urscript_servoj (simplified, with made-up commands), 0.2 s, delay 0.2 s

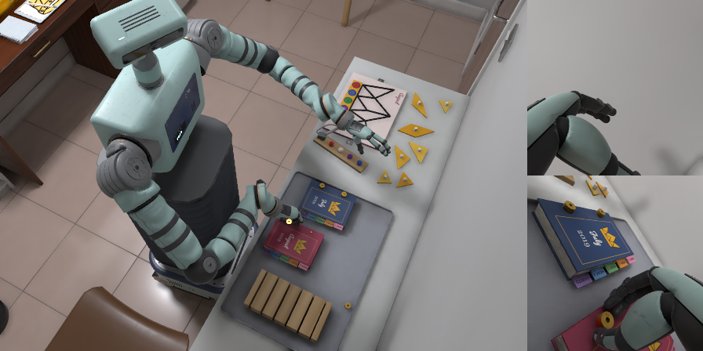R joints 45 30 -80 101 33 -81 103, 397 -31 49, 1 -1 -100, 97 23 1, 23, tips 13 21 104, 20 57 105, 5 57 105. L joints 25 40 -29 97 11 -29 51, 593 199 227, 63 -20 -75, -72 22 -66, 81, tips 13 10 103, 20 -89 104, 6 -90 105. Torso joints 351. Base. Camera 547 -639 1438, -18 46 -87, 94 33 -2
right: servoj([0.7938, 0.5212, -1.4026, 1.7650, 0.5725, -1.4179, 1.8013])
right: rq_move(181)
right: set_thumb([0.013, 0.021, 0.104])
right: set_index([0.020, 0.057, 0.105])
right: set_middle([0.005, 0.057, 0.105])
left: servoj([0.4423, 0.6932, -0.5056, 1.6909, 0.1889, -0.5080, 0.8893])
left: rq_move(0)
left: set_thumb([0.013, 0.010, 0.103])
left: set_index([0.020, -0.089, 0.104])
left: set_middle([0.006, -0.090, 0.105])
set_torso([0.351])
set_base([0.000, 0.000, 0.0000])

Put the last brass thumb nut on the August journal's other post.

right: servoj([0.8523, 0.6196, -1.3864, 1.8335, 0.6412, -1.3327, 1.6756])
right: rq_move(182)
right: set_index([0.020, 0.056, 0.105])
right: set_middle([0.005, 0.058, 0.105])
left: servoj([0.4427, 0.6923, -0.5058, 1.6902, 0.1884, -0.5079, 0.8891])
set_base([0.000, 0.000, -0.0001])
